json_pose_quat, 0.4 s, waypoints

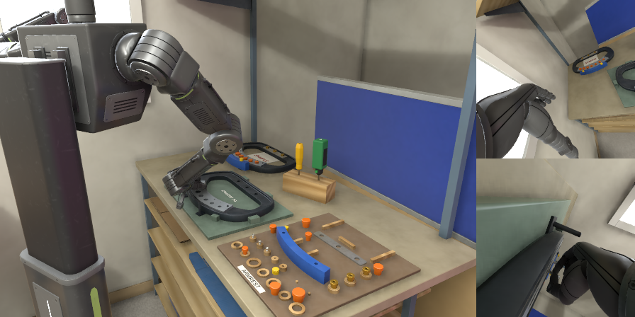R 480 5 50, 83 -38 -39, 42 91 0, 0, tips 15 32 90, 16 44 92, 6 37 54, -8 36 48, -18 35 44. L 382 402 488, 1 0 -100, -100 0 -1, 81, tips 13 10 103, 18 -89 104, 3 -90 105, -11 -90 102, -24 -88 86. Base. Camera -530 -805 609, 79 52 -33, 54 -84 -2
{"right": {"position": [0.480, 0.005, 0.050], "rotation": [0.537, 0.179, 0.816, -0.117], "gripper": 0.000, "thumb": [0.015, 0.032, 0.090], "index": [0.016, 0.044, 0.092], "middle": [0.006, 0.037, 0.054], "ring": [-0.008, 0.036, 0.048], "little": [-0.018, 0.035, 0.044]}, "left": {"position": [0.382, 0.402, 0.488], "rotation": [0.001, -0.707, 0.707, -0.003], "gripper": 0.081, "thumb": [0.013, 0.010, 0.103], "index": [0.018, -0.089, 0.104], "middle": [0.003, -0.090, 0.105], "ring": [-0.011, -0.090, 0.102], "little": [-0.024, -0.088, 0.086]}, "base": [0.000, 0.000, 0.000]}

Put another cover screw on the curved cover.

{"right": {"position": [0.479, 0.005, 0.048], "rotation": [0.537, 0.178, 0.816, -0.117], "thumb": [0.015, 0.035, 0.089], "index": [0.017, 0.041, 0.090], "ring": [-0.008, 0.034, 0.050], "little": [-0.018, 0.034, 0.044]}, "left": {"position": [0.383, 0.402, 0.488], "rotation": [-0.001, -0.707, 0.707, 0.000]}}
